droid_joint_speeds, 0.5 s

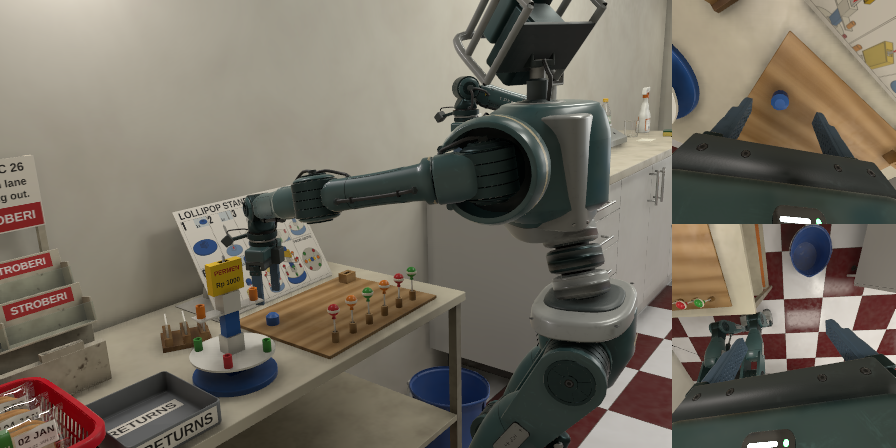R joints 142 89 -117 124 -75 110 -143, 307 -384 317, 0 0 -100, 0 -100 0, 110. L joints 81 15 -96 47 -90 78 48, 607 146 85, 0 -1 -100, 26 -97 1, 84. Torso joints 390. Base. Camera -250 1166 565, 52 -82 -24, -85 -53 -6

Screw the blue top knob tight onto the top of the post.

[0.00, 0.00, 0.00, 0.00, 0.00, 0.00, 0.00, 0.00, 0.01, 0.06, -0.01, 0.13, -0.01, 0.00, 0.07, 0.23, 0.000, 0.000, 0.000, 0.000]
